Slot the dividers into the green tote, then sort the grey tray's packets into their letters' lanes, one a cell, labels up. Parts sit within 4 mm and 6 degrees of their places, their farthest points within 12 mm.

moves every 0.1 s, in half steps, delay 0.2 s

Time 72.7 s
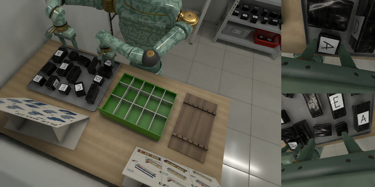C560 R401676426501600500407500537070e380641492 L454708423501600500412500548056e517654388

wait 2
L501496502
L501486502
L501470502
L500444500
L505424497500498500500e501460493
L529428482500486500500
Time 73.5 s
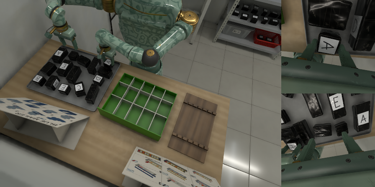C560 R401676426501600500407500537070e380641492 L454702423500600500412500548056e517650387

L558448463500472500500
L579474448500462500500
L590492443500456500500
L594500441499454498500
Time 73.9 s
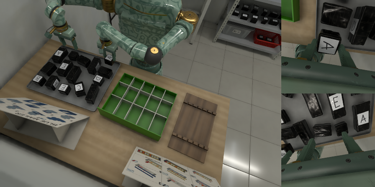C560 R401676426501600500407500537070e380641492 L464690416500600500405500532056e526646379

L596502440501454497500
L596502440499454498500e601522460
L597502440499454498500
L596502442499454498500
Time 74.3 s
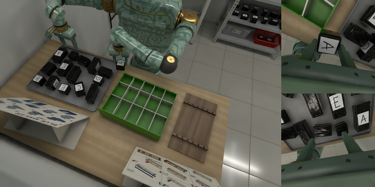C560 R401676427501600500407500537070e380641492 L483691404500600500400500500056e546649370

L596500440502454499500
L596500440502454499500
L596502440499454498500
L596502442499454498500
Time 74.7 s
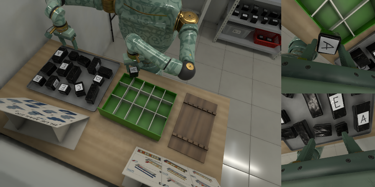C560 R401676426501600500407500537070e380641492 L500691393499600500404500471056e569652366

L596502442499454498500
L596502440499454498500
L596502440501454497500
L596500440501454497500
